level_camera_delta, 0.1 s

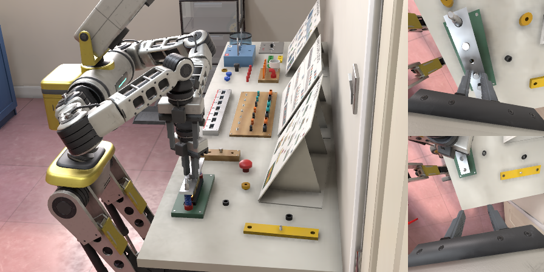R -89 696 1356, 0 100 0, 99 0 -16, 51. L -86 888 1532, 0 100 0, 77 0 -64, 23. Base. Camera 986, -2 45 89, 100 5 0

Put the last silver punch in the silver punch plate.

R500500500 L501484501500499500500 B500500500
